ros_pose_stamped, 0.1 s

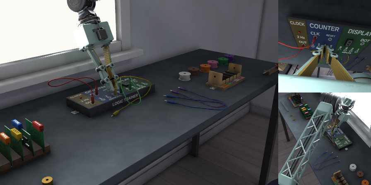R 633 -665 71, 0 47 -88, -100 1 0, 9. Camera 1311 154 466, -66 -65 -37, -70 71 -1
pose: {position: {x: 0.6331, y: -0.6652, z: 0.0706}, orientation: {x: -0.685, y: 0.688, z: 0.169, w: 0.170}}
gripper: {position: 0.0092}

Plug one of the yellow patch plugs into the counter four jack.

pose: {position: {x: 0.6331, y: -0.6653, z: 0.0726}, orientation: {x: -0.685, y: 0.688, z: 0.169, w: 0.170}}
gripper: {position: 0.0246}
